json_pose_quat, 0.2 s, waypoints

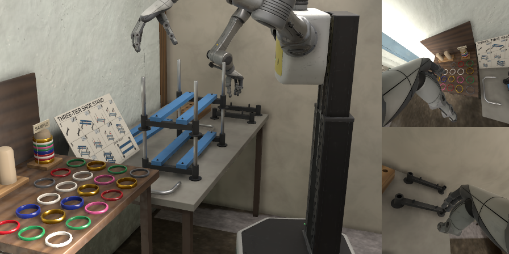R 294 -543 178, 0 1 -100, -64 -77 0, 39, tips 14 23 134, 26 79 135, 7 78 135, -11 43 71. L 572 434 581, -14 -5 -99, -94 -31 14, 104, tips 9 10 133, 25 -112 135, 6 -113 135, -11 -113 131. Base. Camera 355 2009 809, 6 -95 -31, -100 -7 0
{"right": {"position": [0.294, -0.543, 0.178], "rotation": [0.003, -0.940, 0.340, 0.002], "gripper": 0.039, "thumb": [0.014, 0.023, 0.134], "index": [0.026, 0.079, 0.135], "middle": [0.007, 0.078, 0.135], "ring": [-0.011, 0.043, 0.071]}, "left": {"position": [0.572, 0.434, 0.581], "rotation": [0.059, 0.807, -0.586, -0.042], "gripper": 0.104, "thumb": [0.009, 0.010, 0.133], "index": [0.025, -0.112, 0.135], "middle": [0.006, -0.113, 0.135], "ring": [-0.011, -0.113, 0.131]}, "base": [0.000, 0.000, 0.000]}

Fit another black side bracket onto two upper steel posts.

{"right": {"position": [0.292, -0.579, 0.147], "rotation": [0.002, -0.964, 0.265, -0.002], "ring": [-0.011, 0.045, 0.070]}, "left": {"rotation": [0.058, 0.807, -0.586, -0.041]}}
